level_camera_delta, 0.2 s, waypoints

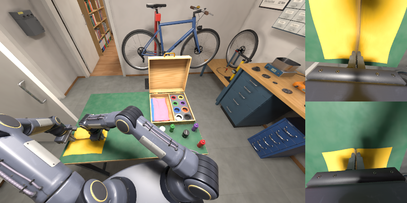R -361 723 297, 0 100 0, 6 0 -100, 3. L -565 723 283, 0 100 0, 6 0 -100, 3. Base. Head -12 48. Camera 1597, 0 74 67, 100 0 0

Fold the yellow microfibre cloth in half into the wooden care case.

R500497501500499500502 L501497500500500500503 B500500500
